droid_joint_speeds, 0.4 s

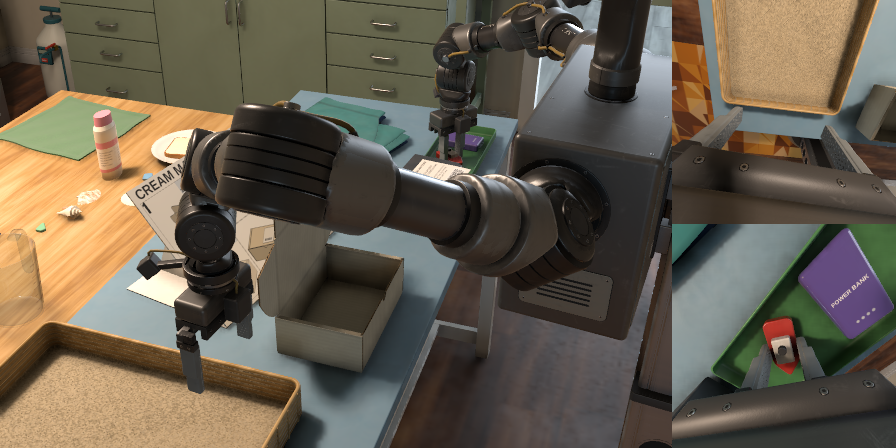R joints 85 60 -117 54 -63 16 120, 481 -661 20, -1 0 -100, -52 -85 0, 35. L joints -39 132 30 120 -59 18 150, 438 406 232, 0 0 -100, 0 -100 0, 110. Torso joints 739. Base. Camera -94 1126 982, 38 -76 -53, -90 -44 -1

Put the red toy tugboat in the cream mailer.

[0.34, 0.13, 0.06, 0.23, -0.35, -0.13, -0.01, 1.00, 0.00, -0.01, 0.00, 0.00, 0.00, 0.00, 0.00, 0.00, 0.000, 0.000, 0.000, 0.000]
